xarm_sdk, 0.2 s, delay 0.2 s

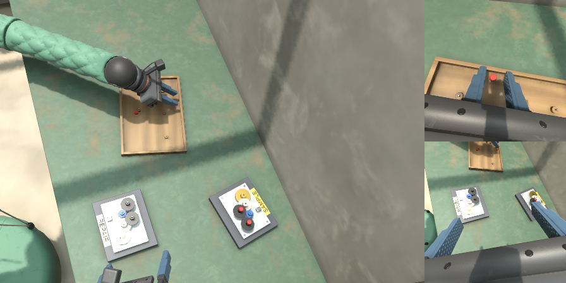R 501 -382 322, 49 56 -67, 87 -30 39, 110. L 838 69 48, 68 -32 -66, -42 -91 0, 29. Camera 461 -499 1143, 34 31 -89, 85 -50 15
right.set_servo_cartesian([501.2, -381.9, 321.9, 149.7, -39.3, 91.2])
right.set_gripper_position(850)
left.set_servo_cartesian([837.9, 68.8, 47.9, -179.8, -48.8, -25.0])
left.set_gripper_position(224)

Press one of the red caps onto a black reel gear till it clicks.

right.set_servo_cartesian([501.0, -381.6, 322.2, 149.7, -39.3, 91.2])
left.set_servo_cartesian([845.9, 64.4, 27.4, -179.9, -48.9, -24.9])
